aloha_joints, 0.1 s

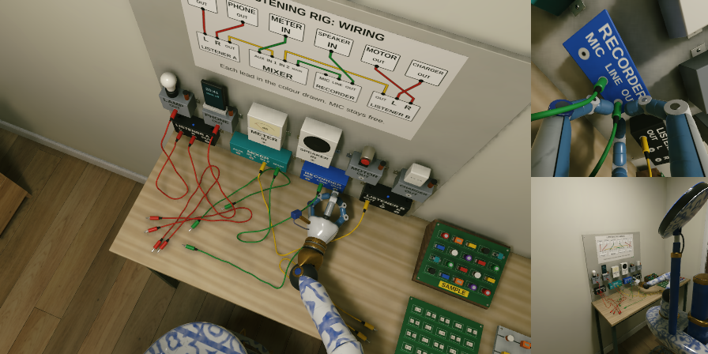R joints -107 -76 -113 121 -20 -49 4, 671 -124 111, 100 0 -5, 3 -87 49, 19, tips 0 -18 133, 15 8 132, -15 9 133. Torso joints 460. Base. Camera 199 -93 1282, 35 13 -93, 38 -92 1
[-1.874, -1.323, -1.968, 2.114, -0.343, -0.859, 0.063, 0.13, 0.000, -0.018, 0.133, 0.015, 0.008, 0.132, -0.015, 0.009, 0.133, 0.460, 0.000, 0.000, 0.000]

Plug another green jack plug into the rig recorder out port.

[-1.881, -1.319, -1.975, 2.110, -0.346, -0.862, 0.071, 0.13, 0.000, -0.018, 0.133, 0.015, 0.009, 0.132, -0.015, 0.009, 0.133, 0.461, 0.000, 0.000, 0.000]
